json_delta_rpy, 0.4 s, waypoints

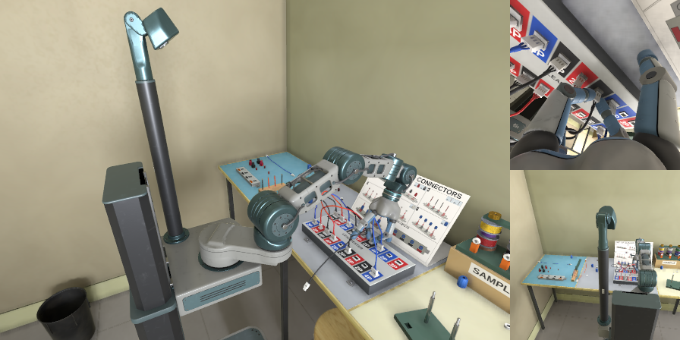R 604 -89 67, -40 -2 -92, 2 -100 2, 6, tips 0 -12 155, 99 0 155, 0 13 157, -100 0 155. Base. Camera -102 -696 731, 35 85 -40, 91 -40 -5

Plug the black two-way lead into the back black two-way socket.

{"arm": {"position": {"x": 0.5, "y": 0.1, "z": -9.8}, "rotation": {"roll": 0.0, "pitch": -0.1, "yaw": 0.0}, "grip": 0.00, "thumb": {"thumb_x": 0.0, "thumb_y": 19.8, "thumb_z": -12.9}, "index": {"index_x": -1.5, "index_y": 0.0, "index_z": 0.6}, "middle": {"middle_x": 0.0, "middle_y": -32.5, "middle_z": -23.5}, "ring": {"ring_x": 2.0, "ring_y": 0.0, "ring_z": 0.4}}}
